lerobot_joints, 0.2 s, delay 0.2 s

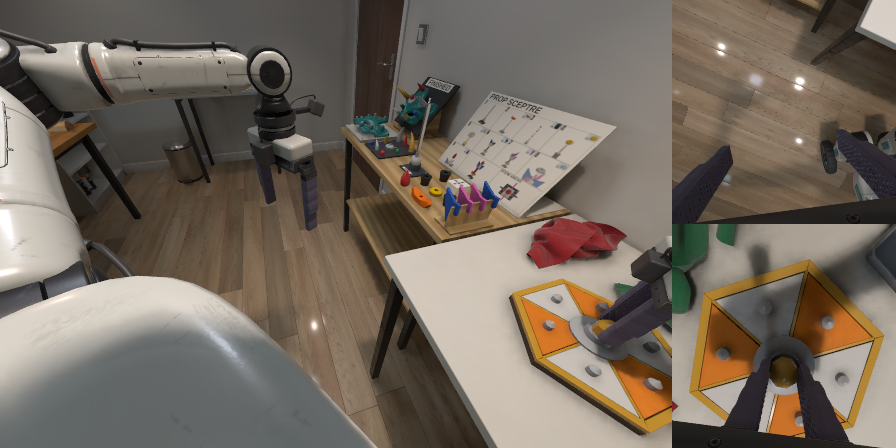R joints 93 17 -97 53 -84 87 -58, 608 -157 57, 0 0 -100, -100 -5 0, 33. L joints -16 109 22 109 109 -88 26, 377 420 152, 0 0 -100, 0 -100 0, 128. Torso joints 269. Base. Camera 132 57 467, 56 52 -64, 68 -74 0
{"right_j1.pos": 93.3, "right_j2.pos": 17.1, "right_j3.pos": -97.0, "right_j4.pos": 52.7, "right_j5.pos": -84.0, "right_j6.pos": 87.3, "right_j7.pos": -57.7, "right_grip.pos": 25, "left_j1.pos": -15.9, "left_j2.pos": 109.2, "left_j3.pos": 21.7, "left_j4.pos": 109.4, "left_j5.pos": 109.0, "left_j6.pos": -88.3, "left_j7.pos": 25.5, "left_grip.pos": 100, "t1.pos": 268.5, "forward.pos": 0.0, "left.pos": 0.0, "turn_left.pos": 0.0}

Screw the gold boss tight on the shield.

{"right_j1.pos": 93.4, "right_j2.pos": 16.6, "right_j3.pos": -97.6, "right_j4.pos": 51.9, "right_j5.pos": -83.4, "right_j6.pos": 87.1, "right_j7.pos": -11.8, "right_grip.pos": 18, "left_j1.pos": -16.1, "left_j2.pos": 109.3, "left_j3.pos": 21.7, "left_j4.pos": 109.4, "left_j5.pos": 109.1, "left_j6.pos": -88.3, "left_j7.pos": 25.5, "left_grip.pos": 100, "t1.pos": 268.4, "forward.pos": -0.1, "left.pos": 0.0, "turn_left.pos": 0.0}
